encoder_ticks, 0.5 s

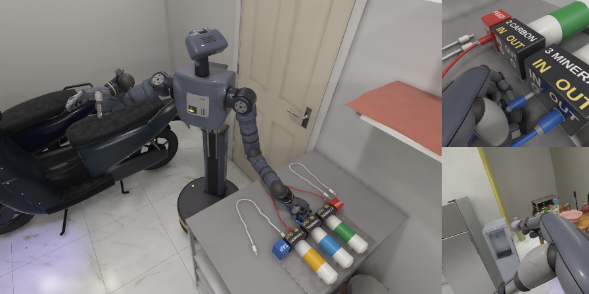R joints 55 55 -17 143 18 -108 106, 494 -315 499, 88 17 -43, 34 -87 35, 96, tips 15 -12 123, 21 106 124, 4 106 125, -13 107 122, -28 104 102. L joints -2 12 38 100 -29 -86 102, 320 627 -5, 32 30 -90, 68 -74 0, 4, tips 18 -33 105, 18 -60 107, 7 -44 73, -10 -40 65, -21 -40 59. Torso joints 774. Camera 1070 480 1058, -69 -26 -67, -36 93 1
2670,2671,1850,3674,2258,818,3259,96,15,-12,123,21,106,124,4,106,125,-13,107,122,-28,104,102,2023,2181,2481,3183,1716,1074,3209,4,18,-33,105,18,-60,107,7,-44,73,-10,-40,65,-21,-40,59,774

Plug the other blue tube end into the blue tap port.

2670,2671,1851,3674,2259,818,3259,96,15,-12,123,21,106,124,4,106,125,-13,107,122,-28,104,102,2024,2184,2484,3213,1721,1050,3186,0,18,-38,104,19,-54,105,7,-44,67,-10,-40,59,-21,-40,54,774
